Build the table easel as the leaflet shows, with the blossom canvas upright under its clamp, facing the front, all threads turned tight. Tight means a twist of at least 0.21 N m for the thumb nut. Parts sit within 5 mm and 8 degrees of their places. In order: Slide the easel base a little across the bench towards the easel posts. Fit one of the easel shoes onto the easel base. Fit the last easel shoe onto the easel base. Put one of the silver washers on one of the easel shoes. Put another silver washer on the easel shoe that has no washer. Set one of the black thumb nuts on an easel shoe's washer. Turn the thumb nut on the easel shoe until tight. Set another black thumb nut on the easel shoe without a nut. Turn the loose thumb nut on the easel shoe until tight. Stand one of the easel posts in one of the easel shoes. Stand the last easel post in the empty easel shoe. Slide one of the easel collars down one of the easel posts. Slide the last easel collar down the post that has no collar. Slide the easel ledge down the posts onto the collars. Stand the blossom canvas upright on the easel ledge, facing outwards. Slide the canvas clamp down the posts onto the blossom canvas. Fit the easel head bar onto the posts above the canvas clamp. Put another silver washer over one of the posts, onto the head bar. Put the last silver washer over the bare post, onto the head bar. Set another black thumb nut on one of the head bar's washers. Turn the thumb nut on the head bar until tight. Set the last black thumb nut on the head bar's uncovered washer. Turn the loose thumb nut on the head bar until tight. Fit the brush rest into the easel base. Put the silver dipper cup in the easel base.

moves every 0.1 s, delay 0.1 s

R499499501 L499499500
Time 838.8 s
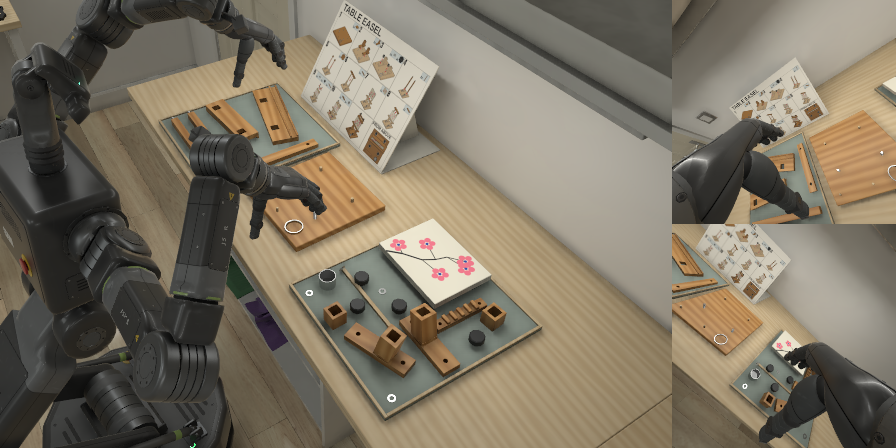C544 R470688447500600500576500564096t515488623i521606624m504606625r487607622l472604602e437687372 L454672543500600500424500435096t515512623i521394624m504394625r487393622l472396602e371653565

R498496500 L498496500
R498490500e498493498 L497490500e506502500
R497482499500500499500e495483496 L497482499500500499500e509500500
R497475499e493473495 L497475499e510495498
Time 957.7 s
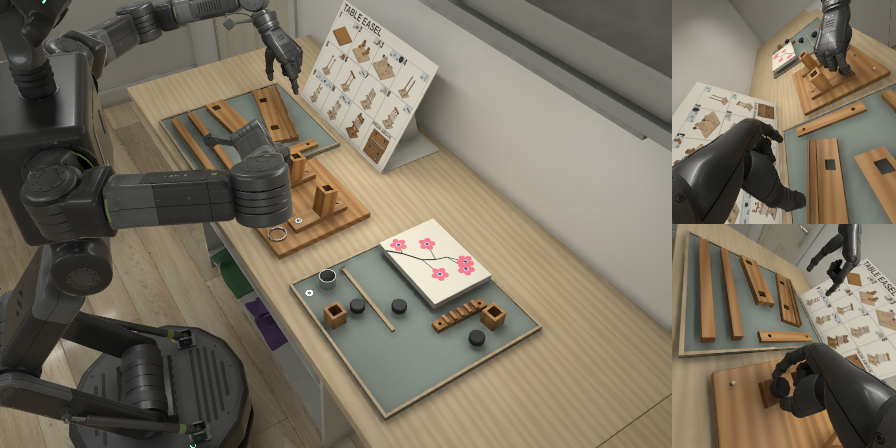C544 R453740535502600500520500598008t501530624i529561625m507545570r490541562l478541556e463665438 L459719607500600500428500569056t515502624i515405625m506456574r490460566l478461560e369684623

Rt513508498i492493498
Rt512509498i492492498
Rt511510497
hold
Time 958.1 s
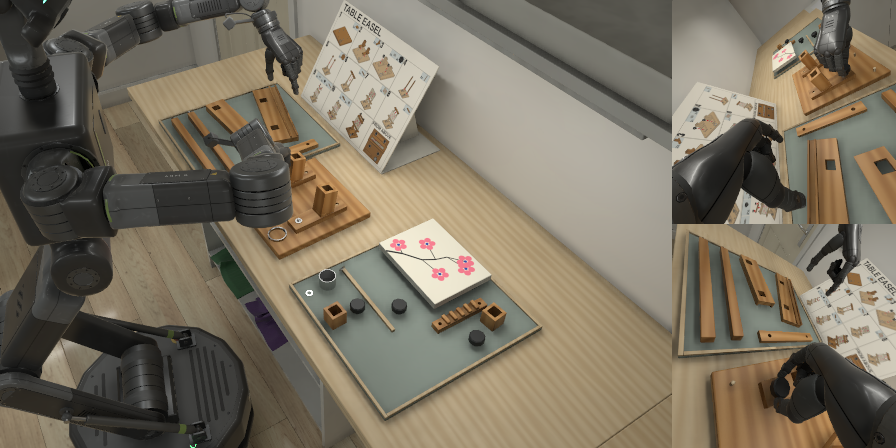C544 R453740535502600500520500598015t511526624i519566626m507545570r490541562l478541556e463665438 L459719607500600500428500569056t515502624i515405625m506456574r490460566l478461560e369684623

Rt503498500i498502500
Rt502496500i499505500
Rt500496500i501504500
Rt493499500i507502500
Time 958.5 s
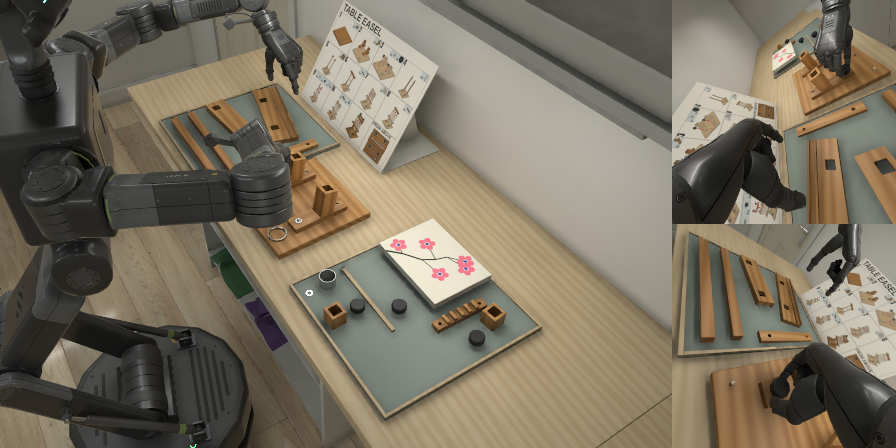C544 R453740535502600500520499598019t516523624i515569626m507545570r490541562l478541556e463665438 L459719607500600500428500569056t515502624i515405625m506456574r490460566l478461560e369684623

Rt485503500i514497500
Rt482508500i516493500
Rt488509499i511491499
Rt497509499i503491499
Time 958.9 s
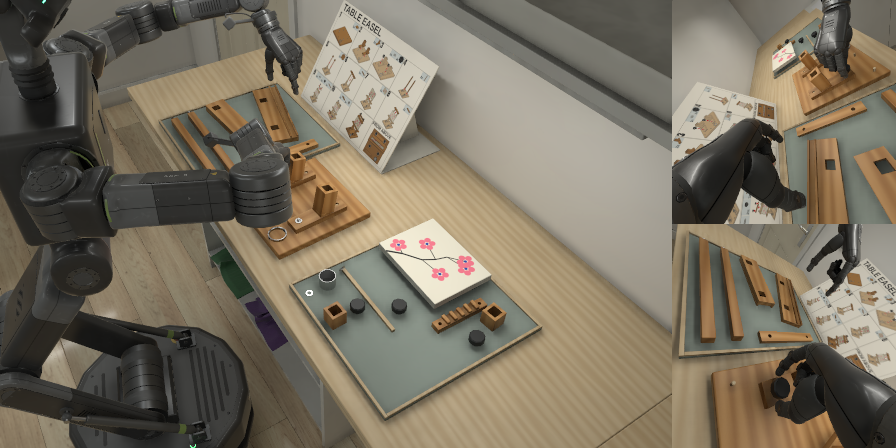C544 R453740535502600500520500598017t502525625i529568626m507545570r490541562l478541556e463665438 L459719607500600500428500569056t515502624i515405625m506456574r490460566l478461560e369684623

Rt505510499i496490498
Rt508510500i493490498
Rt509507500i495493498
Rt509506500i495494498
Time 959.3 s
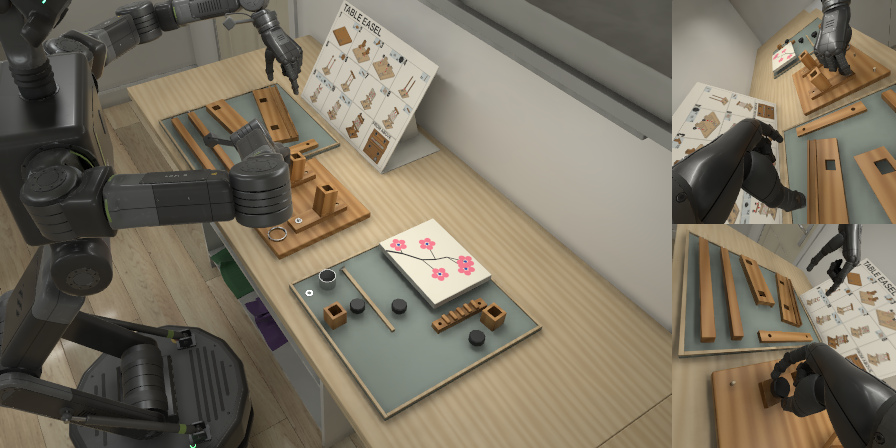C544 R453740535502600500521500598005t499532624i531559625m507545570r490541562l478541556e463665438 L459719607500600500428500569056t515502624i515405625m506456574r490460566l478461560e369684623

R500500499t510506499i494495498
Rt511506499i493495498
Rt512507498i492495497
Rt513507498i492494497
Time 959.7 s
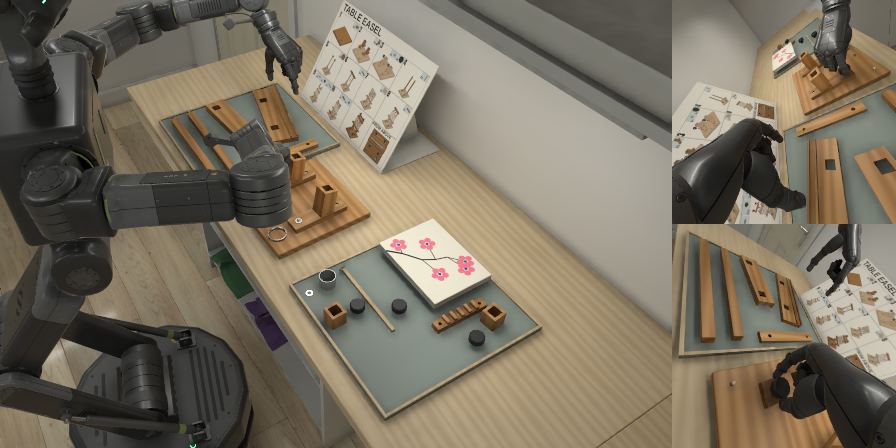C544 R453740535502600500520499598010t502529624i527562626m507545570r490541562l478541556e463665438 L459719607500600500428500569056t515502624i515405625m506456574r490460566l478461560e369684623

Rt513509497i493493497
Rt511510497i494491497
Rt509511497
Rt504500500i497501500
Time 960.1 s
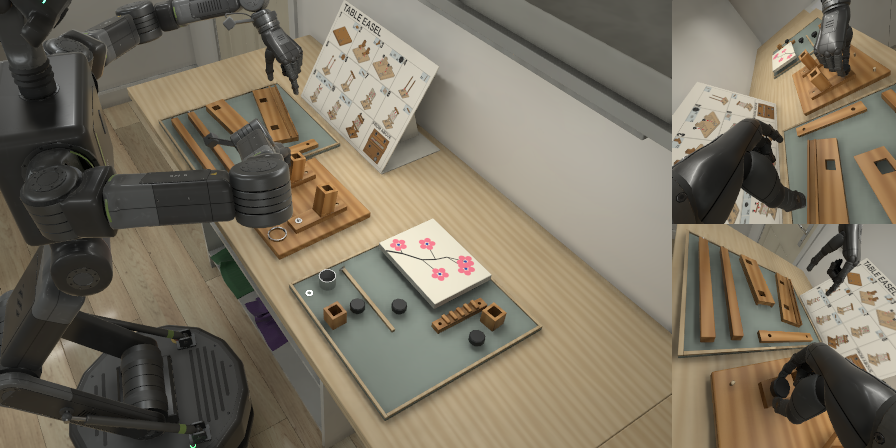C544 R453740535502600500520500598015t513526624i517566625m507545570r490541562l478541556e463665438 L459719607500600500428500569056t515502624i515405625m506456574r490460566l478461560e369684623

Rt502497500i499504500
Rt501496500i499504500
Rt496497500i505503500
Rt488501500i512499500
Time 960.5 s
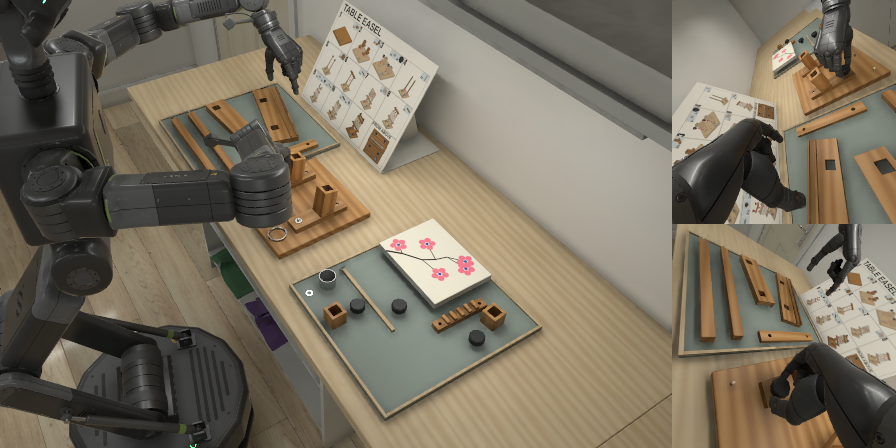C544 R453740535502600500520500598020t517523624i514570625m507545570r490541562l478541556e463665438 L459719607500600500428500569056t515502624i515405625m506456574r490460566l478461560e369684623

Rt482506500i516494500
Rt484509500i514492500
Rt493509499i506492499
Rt503510499i499491499
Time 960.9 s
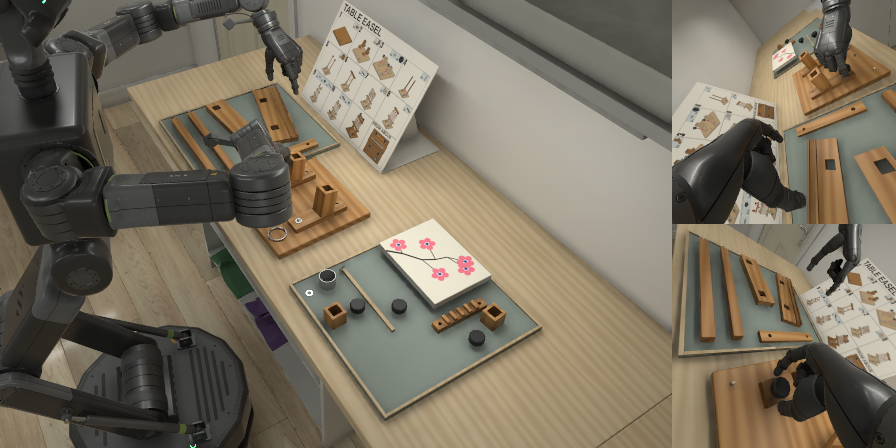C544 R453740535502600500520500598014t499526625i531566625m507545570r490541562l478541556e463665438 L459719607500600500428500569056t515502624i515405625m506456574r490460566l478461560e369684623

Rt508511499i494489498
Rt509506500
Rt509505500i495494498
Rt509505500i494494498
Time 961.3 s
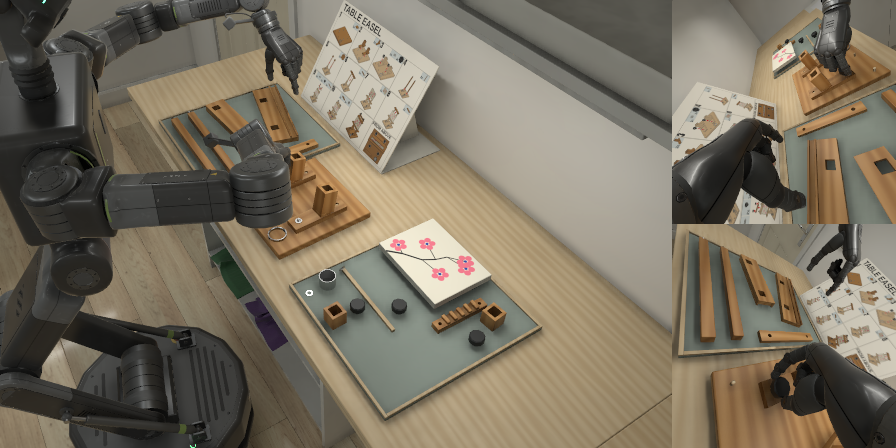C544 R453740535502600500521500598004t499533624i531559625m507545570r490541562l478541556e463665438 L459719607500600500428500569056t515502624i515405625m506456574r490460566l478461560e369684623

Rt510505499i493495497
Rt512505498i493495497
Rt513506498i492494497
Rt513507498i492493498
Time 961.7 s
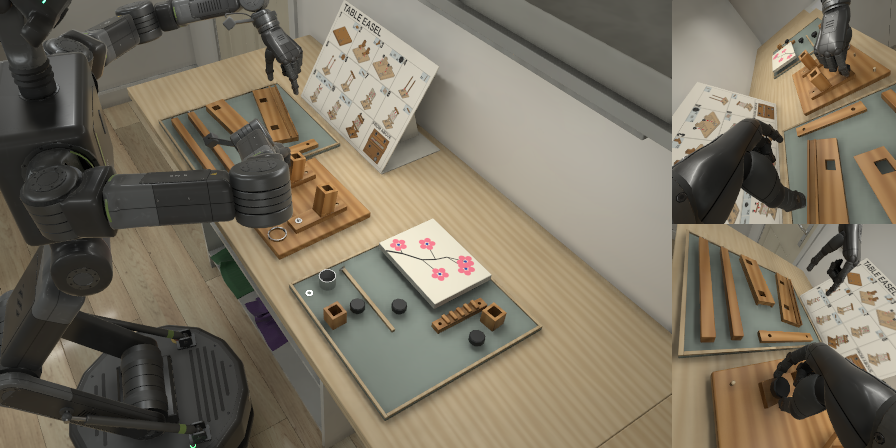C544 R453740535502600500520500598010t503529624i526563625m507545570r490541562l478541556e463665438 L459719607500600500428500569056t515502624i515405625m506456574r490460566l478461560e369684623

Rt512509498i493492498
Rt510510497i495491497
Rt506500500i497500500
Rt503498500i498503500
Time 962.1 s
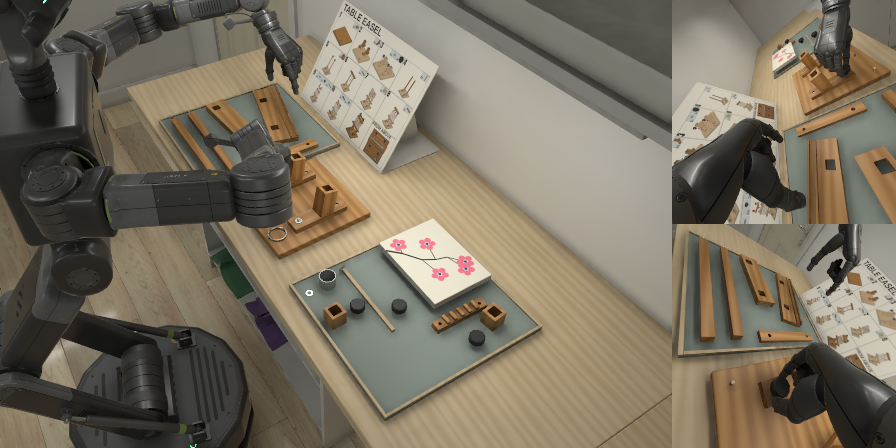C544 R453740535502600500520500598015t514526624i516567626m507545570r490541562l478541556e463665438 L459719607500600500428500569056t515502624i515405625m506456574r490460566l478461560e369684623

Rt502496500i499504500
Rt499497499i502503499
Rt491499500i509501500
Rt484504500i515496500
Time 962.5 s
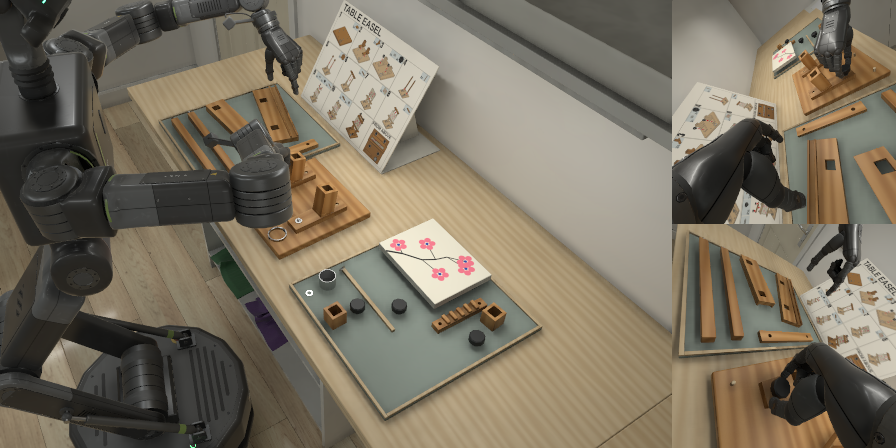C544 R453740535502600500520500598021t516522624i515570625m507545570r490541562l478541556e463665438 L459719607500600500428500569056t515502624i515405625m506456574r490460566l478461560e369684623

Rt483508500i516492500
Rt489509500i509491500
Rt499510500i501491499
Rt506511499i495490498
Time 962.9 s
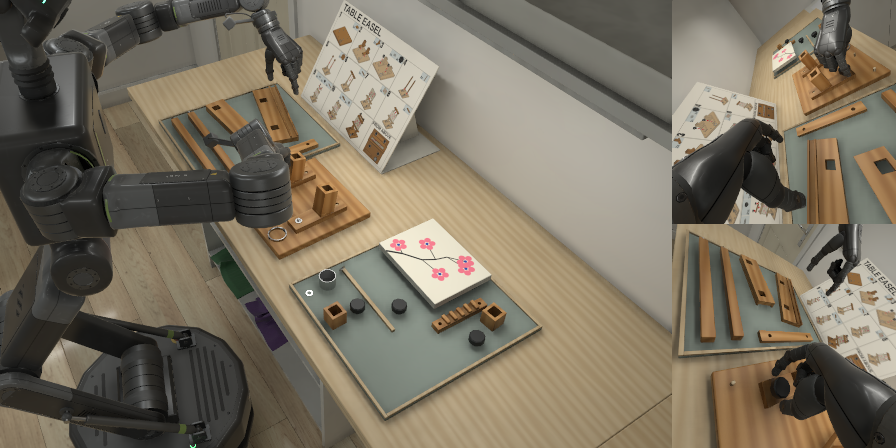C544 R453740535502600500520500598011t498528624i533564626m507545570r490541562l478541556e463665438 L459719607500600500428500569056t515502624i515405625m506456574r490460566l478461560e369684623

Rt509510499i494490497
Rt508505500i495494498
Rt509504500i495494498
Rt510504499i494495498
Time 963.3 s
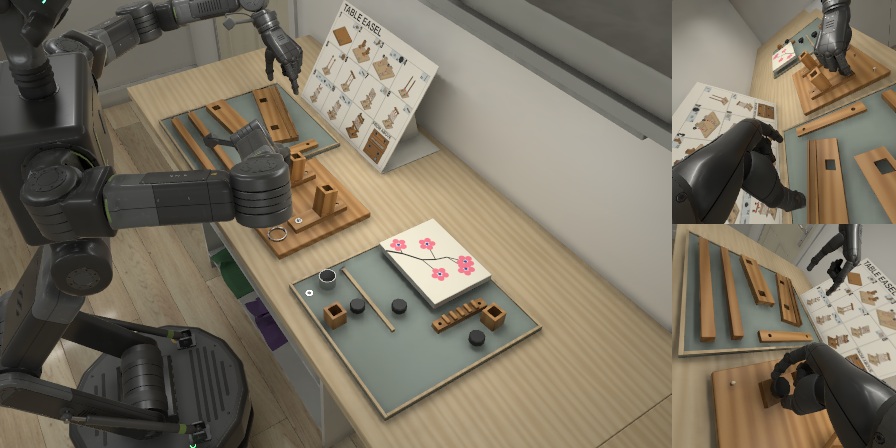C544 R453740535502600500520500598004t500533624i531559625m507545570r490541562l478541556e463665438 L459719607500600500428500569056t515502624i515405625m506456574r490460566l478461560e369684623

Rt511505498i493495497
Rt512506498i492495497
Rt513507498i492494497
Rt512509498i492492498
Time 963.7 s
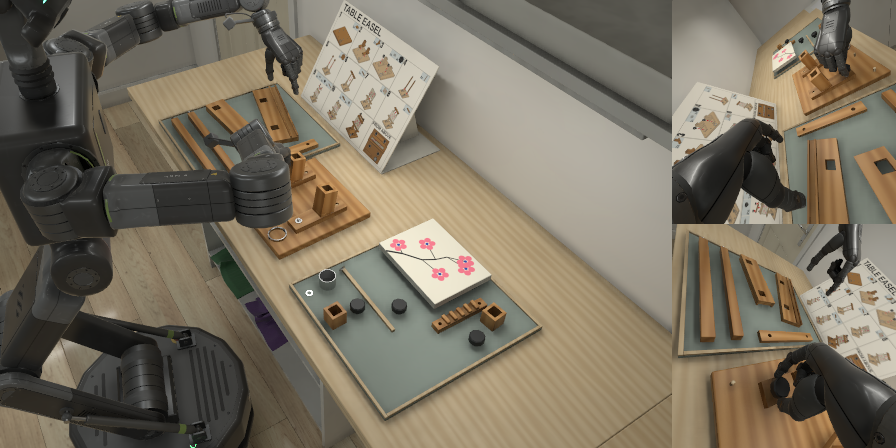C544 R453740535502600500520500598012t505528624i525564625m507545570r490541562l478541556e463665438 L459719607500600500428500569056t515502624i515405625m506456574r490460566l478461560e369684623

Rt511510497i494491497
hold
Rt504499500i498501500
Rt503496500i499504500
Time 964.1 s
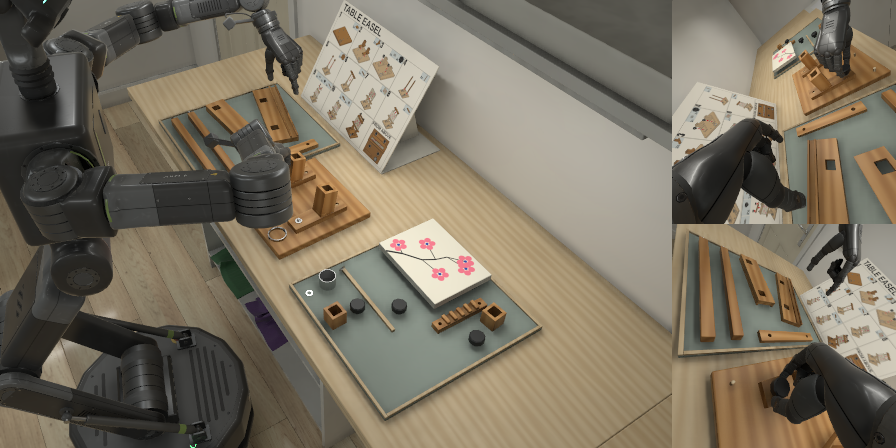C544 R453740535502600500520500598015t515526624i515567625m507545570r490541562l478541556e463665438 L459719607500600500428500569056t515502624i515405625m506456574r490460566l478461560e369684623

Rt501496500i500504500
Rt494498500i505502500
Rt486502500i513498500
Rt482507500i516494500
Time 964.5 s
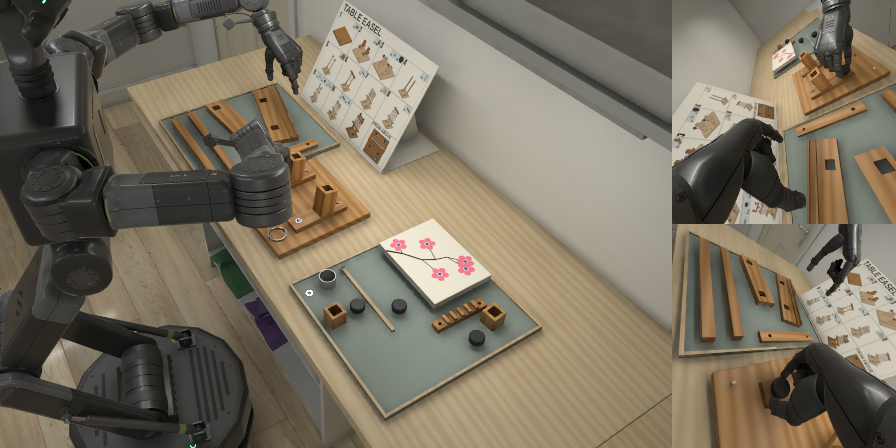C544 R453740535502600500520500598021t515522624i516571625m507545570r490541562l478541556e463665438 L459719607500600500428500569056t515502624i515405625m506456574r490460566l478461560e369684623

Rt487509500i513492500
Rt495509499i505492499
Rt504510499i498490498
Rt508510499i494489498
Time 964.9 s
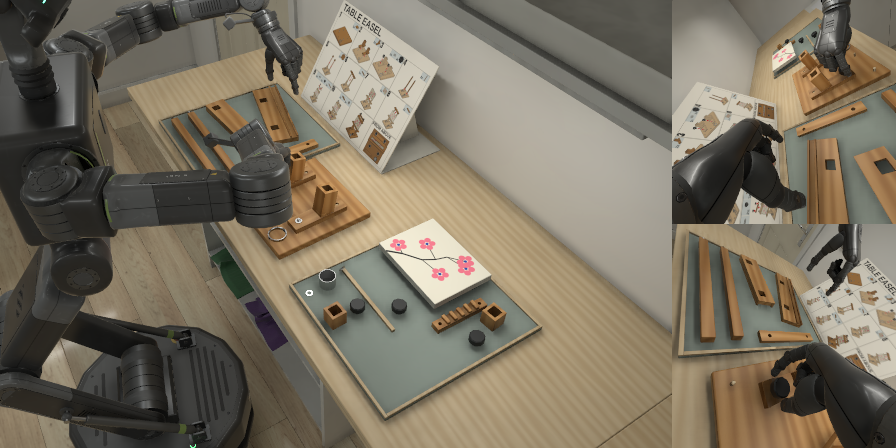C544 R453740535502600500520500598009t498530624i533563625m507545570r490541562l478541556e463665438 L459719607500600500428500569056t515502624i515405625m506456574r490460566l478461560e369684623

Rt509506500i494493498
hold
Rt510505500i494495498
Rt511505499i494495498
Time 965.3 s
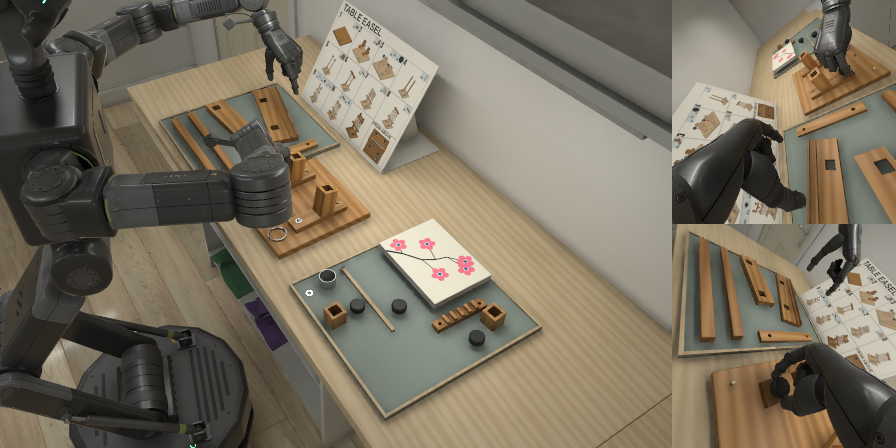C544 R453740535502600500520500598006t500532624i530560625m507545570r490541562l478541556e463665438 L459719607500600500428500569056t515502624i515405625m506456574r490460566l478461560e369684623

Rt512505498i492495497
Rt513507498i492494497
Rt513508497i492493497
Rt511509497i493491497
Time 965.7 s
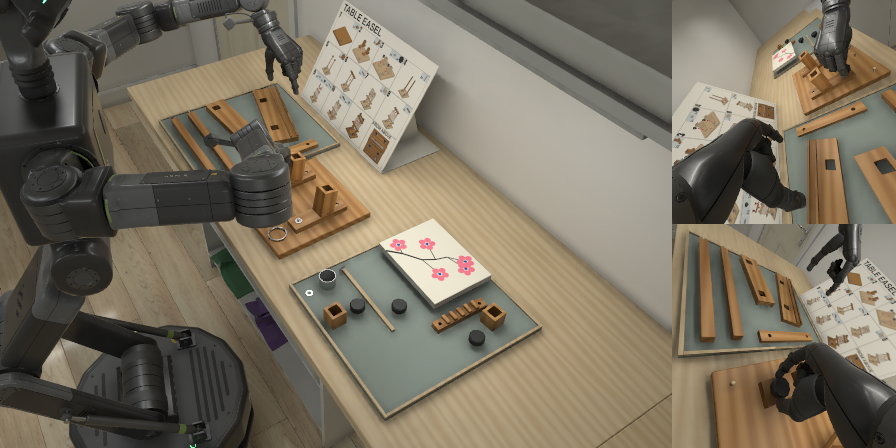C544 R453740535502600500520500598013t507527624i523565625m507545570r490541562l478541556e463665438 L459719607500600500428500569056t515502624i515405625m506456574r490460566l478461560e369684623

Rt510510497i496491498
Rt505500500i498501500
Rt503497500i499503500
Rt502496500i499504500
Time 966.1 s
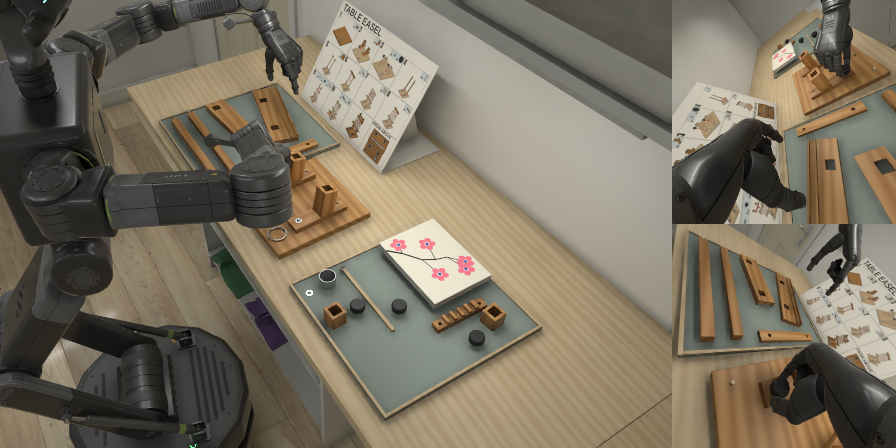C544 R453740535502600500520500598016t516525624i515567625m507545570r490541562l478541556e463665438 L459719607500600500428500569056t515502624i515405625m506456574r490460566l478461560e369684623

R499499499t497497500i503503500
Rt489500500i510500500
Rt483505500i516495500
Rt483509500i515492500
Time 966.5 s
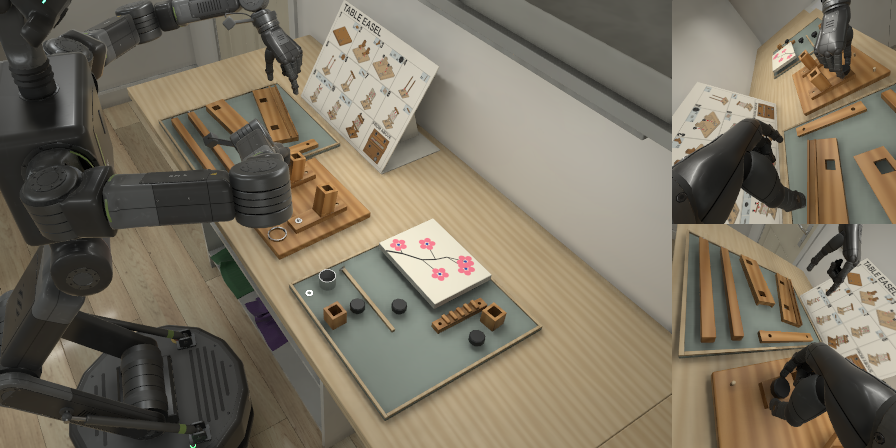C544 R453740535502600500520500598021t513522624i519571626m507545570r490541562l478541556e463665438 L459719607500600500428500569056t515502624i515405625m506456574r490460566l478461560e369684623

Rt491509500i508492500
Rt501510500i500491499
Rt507511499i494490498
Rt508510499i493490497
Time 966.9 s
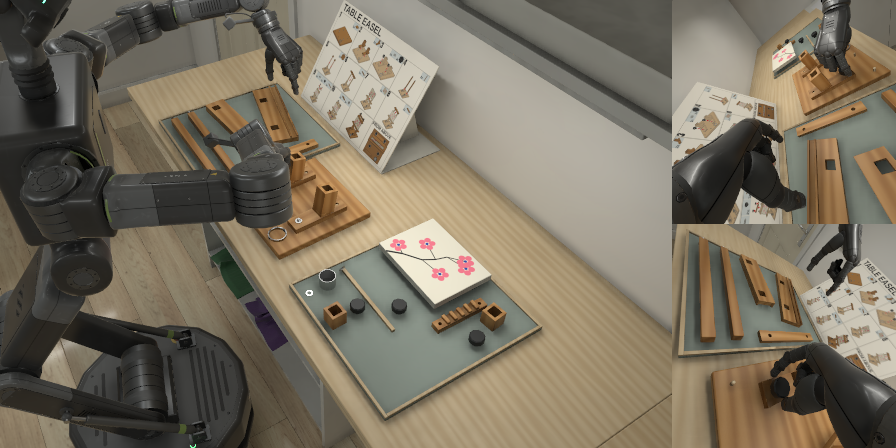C544 R453740535502600500520500598007t498531624i533561625m507545570r490541562l478541556e463665438 L459719607500600500428500569056t515502624i515405625m506456574r490460566l478461560e369684623

Rt508505500i495494498
Rt509505500i495494498
Rt511505499i494495498
Rt511505498i493495497
